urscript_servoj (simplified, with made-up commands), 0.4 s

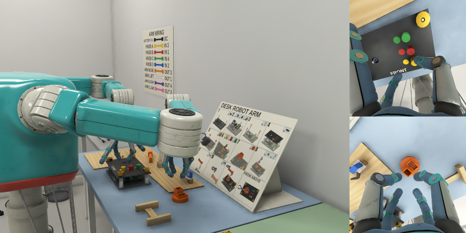R joints 59 67 -53 119 -96 93 64, 404 -279 83, 0 0 -100, -100 3 0, 33, tips 0 -23 123, 23 0 123, 0 23 123, -23 0 123. L joints 92 13 -76 99 -92 87 30, 320 -61 85, -1 1 -100, 28 -96 -1, 35, tips 0 24 123, 96 0 109, 0 -25 123, -96 0 108. Torso joints 380. Base. Camera -148 -1095 450, 54 82 -19, 83 -55 -1
right: servoj([1.0371, 1.1654, -0.9262, 2.0744, -1.6723, 1.6314, 1.1229])
right: rq_move(188)
right: set_thumb([0.000, -0.023, 0.123])
right: set_index([0.023, 0.000, 0.123])
right: set_middle([0.000, 0.023, 0.123])
right: set_ring([-0.023, 0.000, 0.123])
left: servoj([1.6049, 0.2297, -1.3341, 1.7302, -1.6096, 1.5253, 0.5175])
left: rq_move(184)
left: set_thumb([0.000, 0.024, 0.123])
left: set_index([0.096, 0.000, 0.109])
left: set_middle([0.000, -0.025, 0.123])
left: set_ring([-0.096, 0.000, 0.108])
set_torso([0.380])
set_base([0.000, 0.000, 0.0000])

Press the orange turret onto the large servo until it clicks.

right: rq_move(187)
right: set_index([0.024, 0.000, 0.124])
right: set_middle([0.000, 0.024, 0.124])
right: set_ring([-0.024, 0.000, 0.124])
left: servoj([1.5439, 0.4760, -1.3365, 1.8385, -1.6072, 1.5156, 0.1525])
left: rq_move(183)
left: set_ring([-0.096, 0.000, 0.109])
set_base([0.000, 0.000, 0.0001])
